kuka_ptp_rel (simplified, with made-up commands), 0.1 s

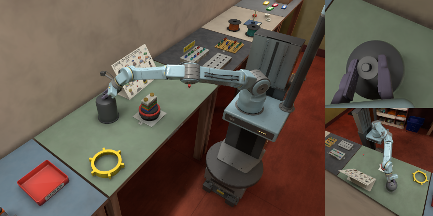R joints 38 71 -45 43 60 37 135, 590 -666 163, 49 -59 -64, -76 -65 1, 31. Torso joints 518. Camera 1303 264 1040, -61 -45 -66, -60 80 0

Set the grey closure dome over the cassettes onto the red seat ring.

PTP_REL {A1 0.16, A2 -0.48, A3 -0.02, A4 -0.25, A5 -0.50, A6 0.85, A7 -0.40}
GRIP(0.0)
